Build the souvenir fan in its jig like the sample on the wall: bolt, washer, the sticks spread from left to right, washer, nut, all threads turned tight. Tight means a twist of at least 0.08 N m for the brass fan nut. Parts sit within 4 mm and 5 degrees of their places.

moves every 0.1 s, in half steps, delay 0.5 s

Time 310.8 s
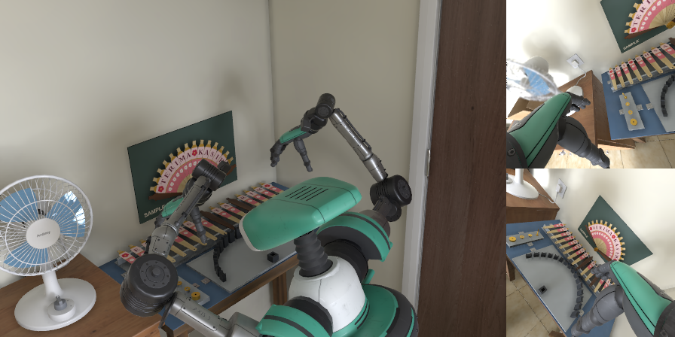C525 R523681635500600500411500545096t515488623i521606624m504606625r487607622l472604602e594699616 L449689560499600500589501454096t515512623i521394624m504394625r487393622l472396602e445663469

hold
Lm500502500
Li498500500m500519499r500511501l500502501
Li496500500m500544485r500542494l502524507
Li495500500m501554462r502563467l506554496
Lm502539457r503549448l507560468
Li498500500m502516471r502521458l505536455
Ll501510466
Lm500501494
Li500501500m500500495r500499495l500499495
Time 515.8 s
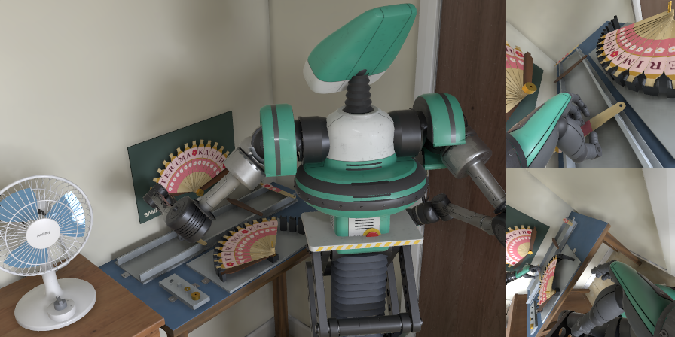C525 R581728623404522480494552585096t515488623i521606624m504606625r487607622l472604602e649680533 L438750657500600500427500432018t517477607i517430607m507457574r490460566l479461560e452685569

Li500505500
Lt500499500i500505500
Lt499502500i500501500
Lt499500499i500501499m500500498r500500498l500500498
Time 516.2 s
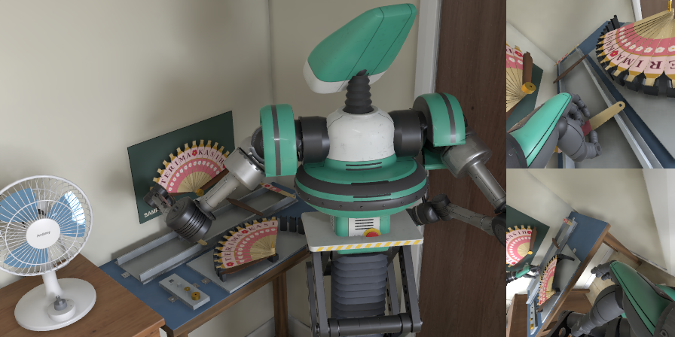C525 R581728623404522480494552585096t515488623i521606624m504606625r487607622l472604602e649680533 L438750657500600500427500432012t517473606i518434607m507457574r490460566l479461560e452685569

Lt500499499m500500497r500500497
Lt500497499i500503499m500500497r500500497l500500497
Lm500500497r500500497
Lm500500497l500499498
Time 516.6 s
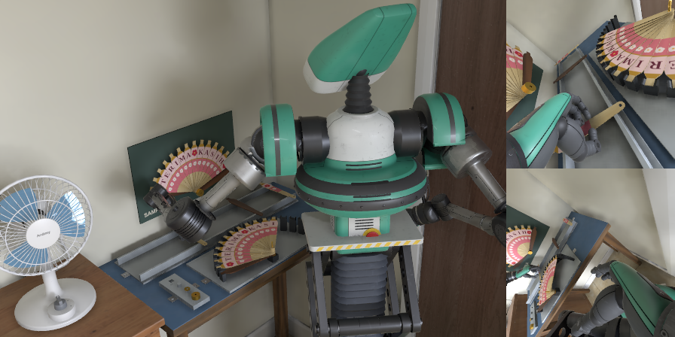C525 R582728623404522480494552585096t515488623i521606624m504606625r487607622l472604602e649680533 L438750657500600500427500432009t518472606i518438608m507457574r490460566l479461560e452685569

L500502500r500499498
Lt500499499m500499499
hold
L500498500
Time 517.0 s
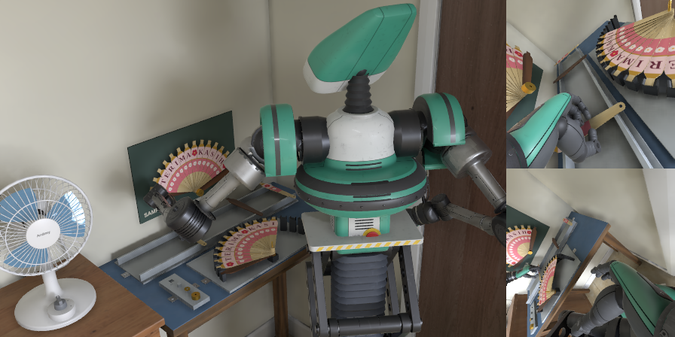C525 R581728623404522480494552585096t515488623i521606624m504606625r487607622l472604602e649680533 L438750657500600500427500432009t517471606i518437608m507457571r490460563l479461557e452685569

L500490500
L499476502
L499462502
L503450499501502498500
L511446497501506498500
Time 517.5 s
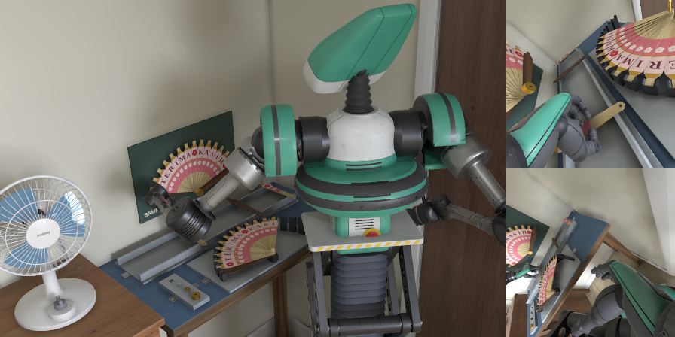C525 R581728622404522480494552585096t515488623i521606624m504606625r487607622l472604602e649680533 L438750657500600500427500432009t517471606i518437608m507456569r490459561l478460555e452685569

L525450495500510500500
L545464492500518500500
L566478488500526500500
L583492486500532500500e500494487
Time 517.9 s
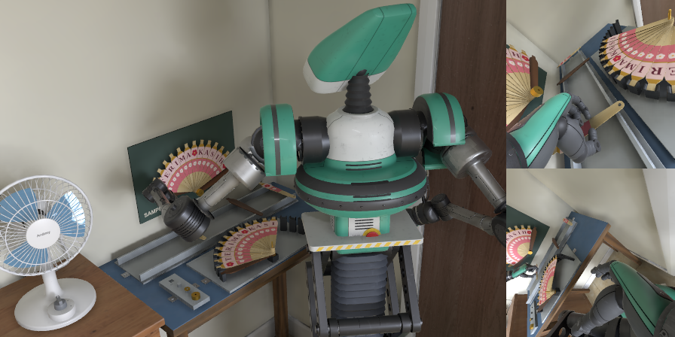C525 R581728623404522480494552585096t515488623i521606624m504606625r487607622l472604602e649680533 L438742657500600500426500432009t517471606i518437608m507456569r490459561l478460555e450683567

L592500481498536499500e499494490
L594500482499538497500
L596502481499538497500
L595502483501536498500
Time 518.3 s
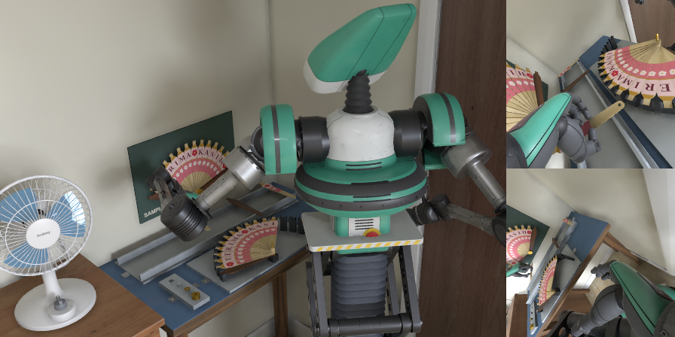C525 R581728623404522480494552585096t515488623i521606624m504606625r487607622l472604602e649680533 L447734655500600501419500442009t517471606i518437608m507456569r490459561l478460555e450681564

L596502481501536498500
L596500481501538498500
L596500481501538498500
L595502483500538500500
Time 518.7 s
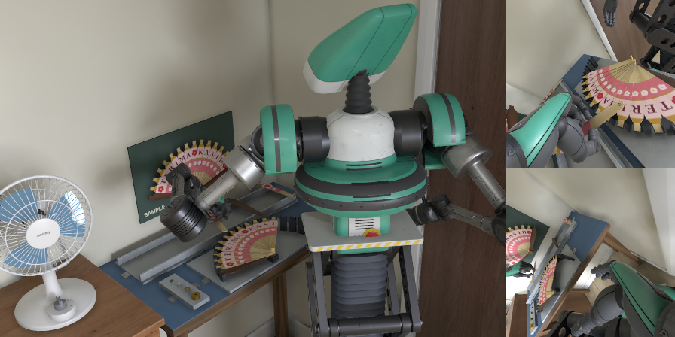C525 R581728623404522480494552585096t515488623i521606624m504606625r487607622l472604602e649680533 L466734651500600500406500465009t517471606i518437608m507456569r490459561l478460555e450680563

L595502483498536499500
L593502484499536497500
L583504486501532498500
L566506488501526498500
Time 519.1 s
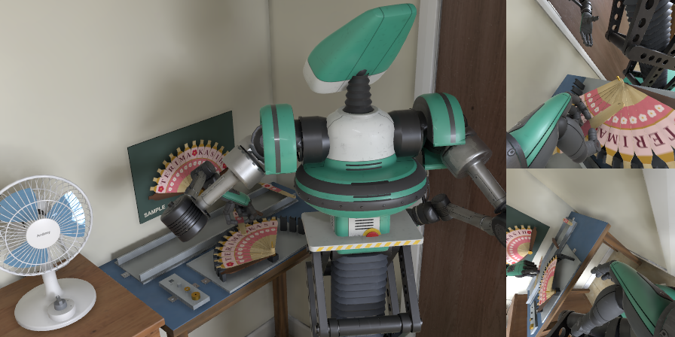C525 R581728622404522480494552585096t515488623i521606624m504606625r487607622l472604602e649680533 L486735646500600501400500492009t517471606i518437608m507456569r490459561l478460555e450681566

L546508491501518498500
L525508495
L510506499
L503504499498502499500
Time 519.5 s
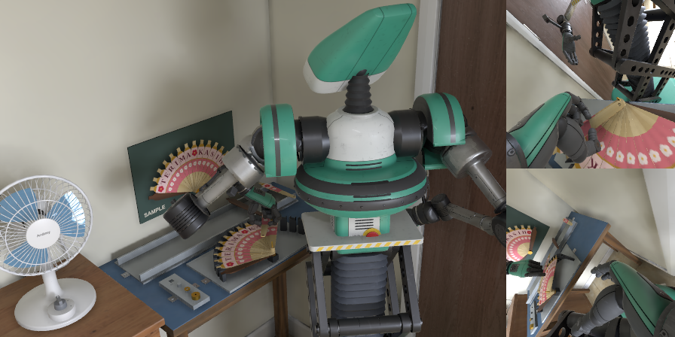C525 R581728623404522480494552585096t515488623i521606624m504606625r487607622l472604602e649680533 L505735642499600500401499517009t517471606i518437608m507456569r490459561l478460555e451684573

hold
L500500500500500500500
hold
hold
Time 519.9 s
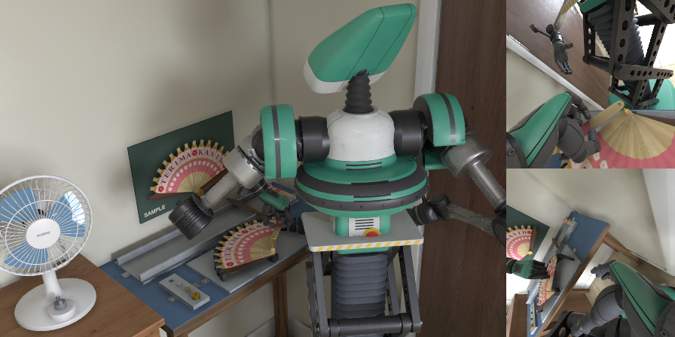C525 R581728623404522480494552585096t515488623i521606624m504606625r487607622l472604602e649680533 L511737641500600501403500525009t517471606i518437608m507456569r490459561l478460555e453687576

hold
hold
L497502501503500499500
L493504501506500501500
